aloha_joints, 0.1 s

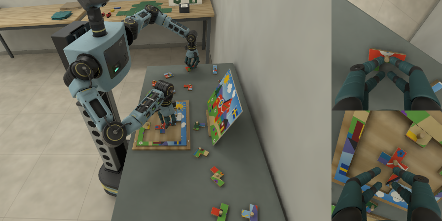R joints 44 31 -66 114 54 -101 -65, 368 -74 54, -1 1 -100, -72 70 1, 24, tips 18 -20 131, 19 20 131, -19 18 130, -19 -18 130. L joints 75 92 -103 92 -90 62 45, 355 543 28, 0 0 -100, 70 72 0, 9, tips 19 13 131, 19 -12 131, -19 -11 130, -19 9 130. Torso joints 714. Base. Camera 672 -817 855, -28 69 -67, 95 31 -8
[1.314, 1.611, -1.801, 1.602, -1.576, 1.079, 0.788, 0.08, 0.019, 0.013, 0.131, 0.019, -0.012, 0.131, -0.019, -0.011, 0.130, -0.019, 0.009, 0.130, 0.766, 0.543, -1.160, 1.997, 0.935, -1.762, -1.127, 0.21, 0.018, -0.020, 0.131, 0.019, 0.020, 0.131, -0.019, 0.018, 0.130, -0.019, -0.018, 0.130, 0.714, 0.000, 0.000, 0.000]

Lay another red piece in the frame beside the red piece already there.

[1.339, 1.651, -1.762, 1.665, -1.593, 1.145, 0.788, 0.00, 0.019, 0.002, 0.126, 0.019, 0.005, 0.123, -0.019, 0.003, 0.124, -0.019, -0.006, 0.123, 0.879, 0.555, -1.161, 1.823, 1.017, -1.704, -1.570, 0.21, 0.018, -0.020, 0.131, 0.019, 0.020, 0.131, -0.019, 0.020, 0.131, -0.019, -0.020, 0.131, 0.714, 0.000, 0.000, 0.000]
